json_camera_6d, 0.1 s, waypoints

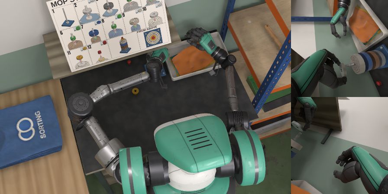R 208 -282 1845, -76 -33 55, -28 -60 -75, 20, tips 15 29 124, 21 64 125, 4 65 125, -12 64 122, -28 67 109. L 35 -199 1733, -44 -28 85, -79 58 -22, 24, tips 16 -19 124, 16 -71 125, 6 -45 63, -10 -43 55, -22 -42 51. Base. Camera 1709, -4 -41 -91
{"right": {"position": [0.208, -0.282, 1.845], "rotation": [-0.582, 0.725, -0.368, -0.278, -0.603, -0.748], "gripper": 0.020, "thumb": [0.015, 0.029, 0.124], "index": [0.021, 0.064, 0.125], "middle": [0.004, 0.065, 0.125], "ring": [-0.012, 0.064, 0.122], "little": [-0.028, 0.067, 0.109]}, "left": {"position": [0.035, -0.199, 1.733], "rotation": [0.432, 0.769, 0.470, -0.788, 0.576, -0.219], "gripper": 0.024, "thumb": [0.016, -0.019, 0.124], "index": [0.016, -0.071, 0.125], "middle": [0.006, -0.045, 0.063], "ring": [-0.010, -0.043, 0.055], "little": [-0.022, -0.042, 0.051]}, "base": [0.000, 0.000, 0.000]}

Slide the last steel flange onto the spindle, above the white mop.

{"right": {"position": [0.207, -0.282, 1.845], "rotation": [-0.583, 0.723, -0.371, -0.285, -0.610, -0.740], "gripper": 0.020, "thumb": [0.015, 0.029, 0.125], "index": [0.021, 0.064, 0.125], "middle": [0.004, 0.065, 0.125], "ring": [-0.012, 0.065, 0.122], "little": [-0.028, 0.067, 0.109]}, "left": {"position": [0.043, -0.215, 1.744], "rotation": [0.436, 0.763, 0.476, -0.784, 0.582, -0.215], "gripper": 0.010, "thumb": [0.017, -0.033, 0.121], "index": [0.017, -0.058, 0.122], "middle": [0.006, -0.045, 0.063], "ring": [-0.010, -0.043, 0.056], "little": [-0.022, -0.042, 0.051]}, "base": [0.000, 0.000, 0.000]}
